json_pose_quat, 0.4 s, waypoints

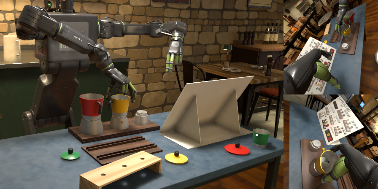R 490 25 150, 0 0 -100, 72 69 0, 96, tips 15 -9 123, 23 103 125, 6 105 125, -10 40 66, -21 39 60. L 452 351 252, 0 0 -100, -65 76 0, 96, tips 16 11 123, 23 -105 124, 6 -105 126, -10 -40 66, -22 -39 60. Base. Camera 1705 -847 567, -75 61 -26, 62 78 6
{"right": {"position": [0.490, 0.025, 0.150], "rotation": [0.001, 0.392, 0.920, 0.000], "gripper": 0.096, "thumb": [0.015, -0.009, 0.123], "index": [0.023, 0.103, 0.125], "middle": [0.006, 0.105, 0.125], "ring": [-0.010, 0.040, 0.066], "little": [-0.021, 0.039, 0.060]}, "left": {"position": [0.452, 0.351, 0.252], "rotation": [0.001, 0.343, -0.939, 0.000], "gripper": 0.096, "thumb": [0.016, 0.011, 0.123], "index": [0.023, -0.105, 0.124], "middle": [0.006, -0.105, 0.126], "ring": [-0.010, -0.040, 0.066], "little": [-0.022, -0.039, 0.060]}, "base": [0.000, 0.000, 0.000]}

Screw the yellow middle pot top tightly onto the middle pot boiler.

{"right": {"position": [0.490, 0.025, 0.148], "rotation": [0.003, 0.407, 0.913, 0.002], "gripper": 0.063, "thumb": [0.015, 0.008, 0.125], "index": [0.023, 0.093, 0.125], "middle": [0.006, 0.094, 0.125], "ring": [-0.010, 0.040, 0.067], "little": [-0.021, 0.039, 0.059]}, "left": {"thumb": [0.015, 0.012, 0.124], "index": [0.024, -0.106, 0.124], "little": [-0.021, -0.039, 0.059]}}
